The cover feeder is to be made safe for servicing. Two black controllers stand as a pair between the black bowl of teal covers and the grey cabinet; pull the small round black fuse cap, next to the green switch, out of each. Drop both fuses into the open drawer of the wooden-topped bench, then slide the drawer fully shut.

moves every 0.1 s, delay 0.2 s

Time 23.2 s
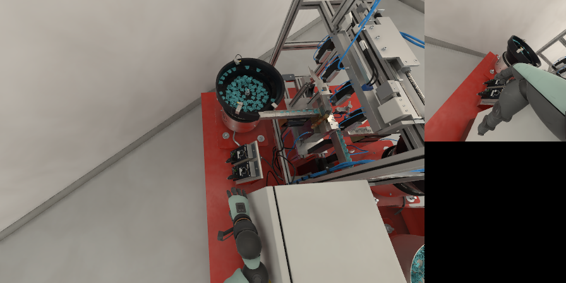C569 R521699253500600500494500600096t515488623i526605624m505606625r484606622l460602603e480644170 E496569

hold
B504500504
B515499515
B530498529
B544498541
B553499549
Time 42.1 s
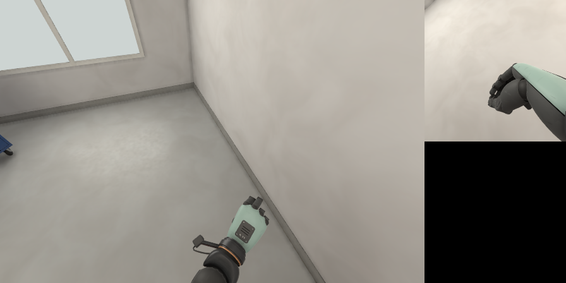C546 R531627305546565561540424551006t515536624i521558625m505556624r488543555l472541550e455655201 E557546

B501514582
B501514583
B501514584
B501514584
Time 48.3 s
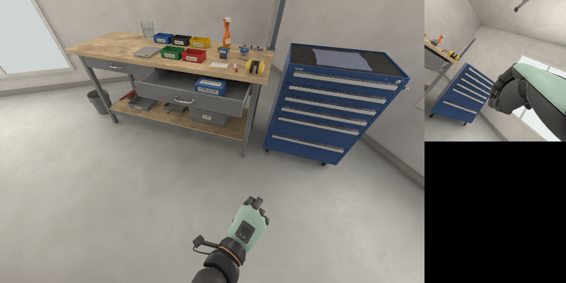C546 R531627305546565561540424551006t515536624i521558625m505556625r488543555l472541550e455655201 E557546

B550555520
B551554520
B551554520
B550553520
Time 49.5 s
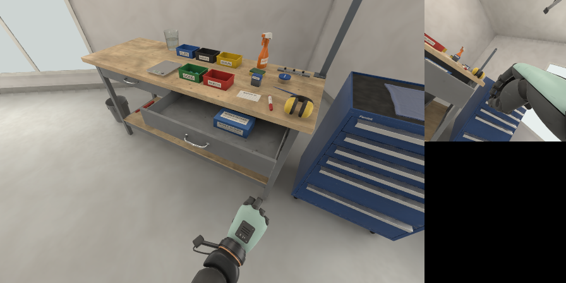C546 R531627305546565561540424551006t515536624i521558625m505556625r488543555l472541550e455655200 E557546

B540542516
B538540515
B536538514
B534536513
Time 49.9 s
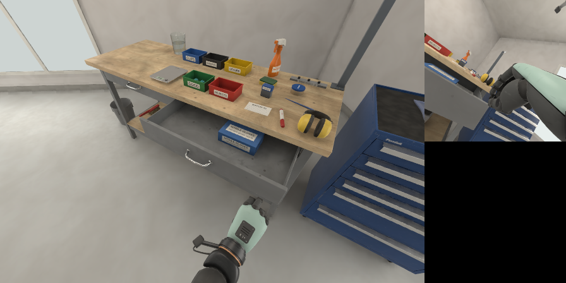C546 R531627305546565561540424551006t515536624i521558625m505556625r488543555l472541550e455655201 E557546

B532534513
Rt501511497i500497500 B530532512
B528529511
B525527510
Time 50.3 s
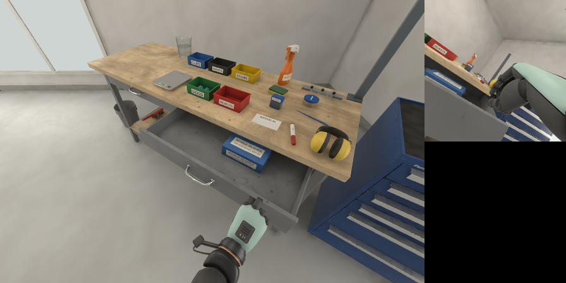C546 R531627305546565561540424551006t515536624i521558625m505556625r488543555l472541550e455655201 E557546

B523524509
B521522508
B518519507
B516516506
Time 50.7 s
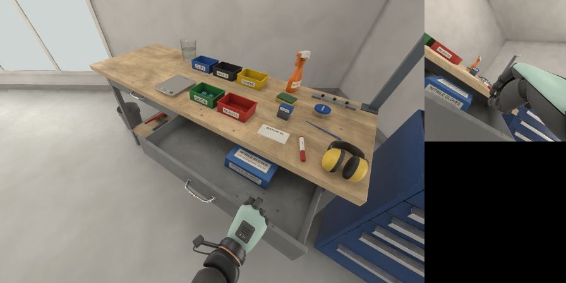C546 R531627305546565561540424551006t515536624i521558626m505556625r488543555l472541550e455655201 E557546

B513514505
B511511504
B508508503
B505505502
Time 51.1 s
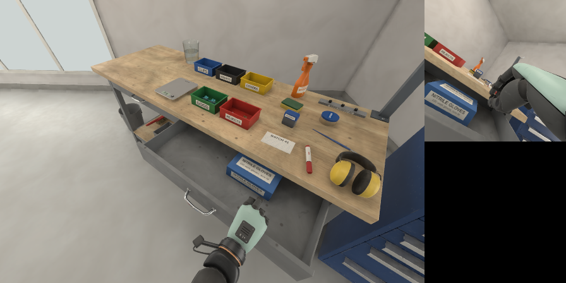C546 R531627305546565561540424551006t515536624i521558626m505556625r488543555l472541550e455655201 E557546

Rt500510497i500496498 B502503501
hold
hold
hold
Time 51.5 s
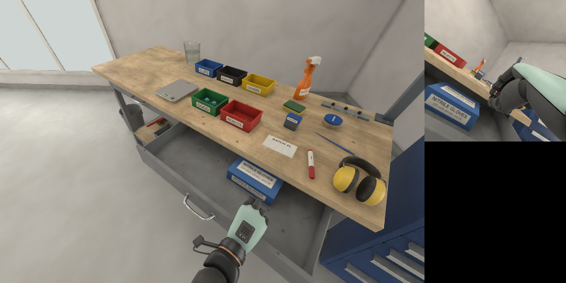C546 R531627305546565561540424551006t515536624i521558625m505556625r488543555l472541550e455655201 E557546

hold
R501499501499500500500
R509497504496502502500
R517494509492503505500
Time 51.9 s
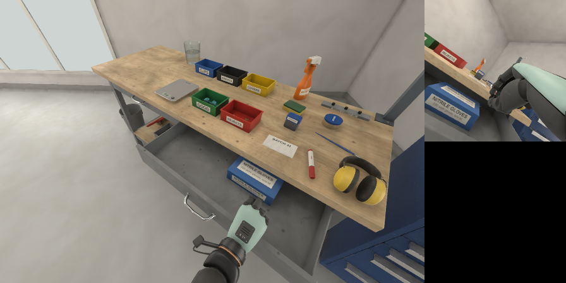C546 R531627305546565561540424551006t515536625i521558625m505556625r488543555l472541550e455655201 E557546

R519494515488503508500
R517496517487502510500t499511497i500496499
R511501518487499511500
R508508517486498512500t500513495i500495498m500491495
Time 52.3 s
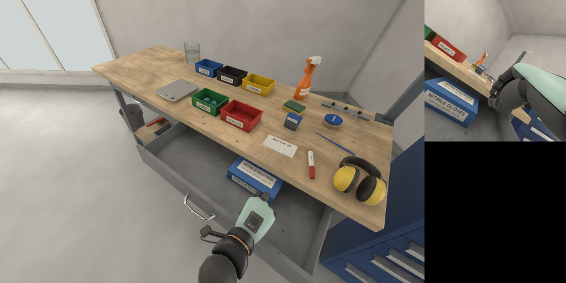C546 R537625308543574551547433558006t515536625i521558625m505556625r488543555l472541550e464655212 E557546

R506518516486498512500t500515495i500494498
R504529515487498511500m500490495
R505540510488499509500t500512496i500495498m500491495
R505546507489500508500t501514495i500494498m500490495
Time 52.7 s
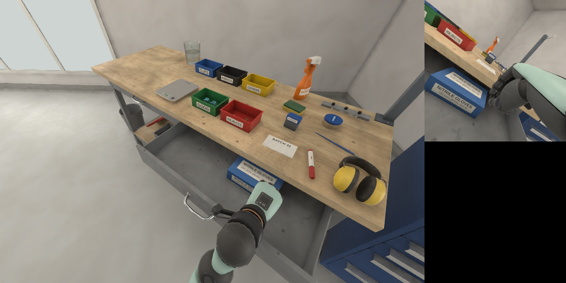C546 R540630315528589535555455570006t515536624i521558625m505556624r488543555l472541550e475651228 E557546

R504545505492500507500t500510497i500496499m500492496
R503539504494500505500t500512496
R503533502495500504500t500513495i500494498m500491495
R501526502497500503500t500511496i500495498m500493496
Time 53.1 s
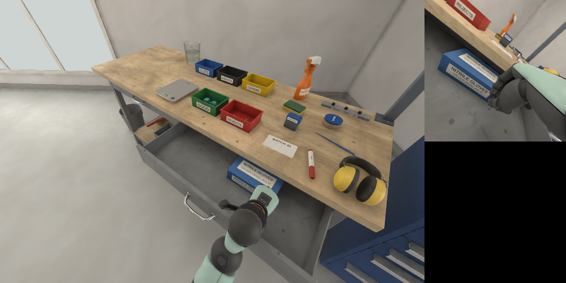C546 R541649319516597520559475576006t515536624i521558625m505556625r488543555l472541550e477649230 E557546

R501514501t500504499i500498499m500497499
Rt500500501i500501500m500501500
R500500500t500499500i500501500
Ri500502500m500501500
